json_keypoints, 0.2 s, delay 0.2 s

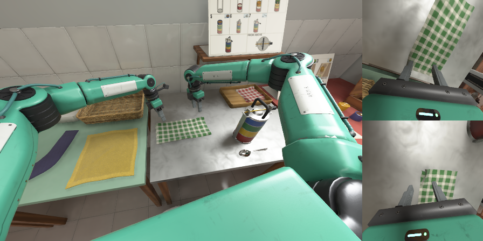R 641 -290 86, -17 -15 -97, -96 -19 19, 51. L 629 -67 88, -21 -21 -95, -95 -18 25, 51. Base. Camera 131 -25 574, 65 -21 -73, -30 -95 0
{"right": {"points": [661.1, -272.0, 203.4, 675.0, -283.0, 79.5, 606.7, -296.2, 93.3]}, "left": {"points": [654.4, -42.0, 202.2, 595.1, -73.3, 96.5, 662.4, -60.4, 78.7]}, "base": [0.0, 0.0, 0.000]}

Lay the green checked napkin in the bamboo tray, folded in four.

{"right": {"points": [670.2, -235.6, 198.4, 669.5, -211.6, 74.2, 614.3, -267.3, 89.4]}, "left": {"points": [549.2, -86.1, 199.8, 528.9, -140.4, 87.5, 586.3, -85.6, 78.9]}, "base": [0.1, -0.1, 0.000]}
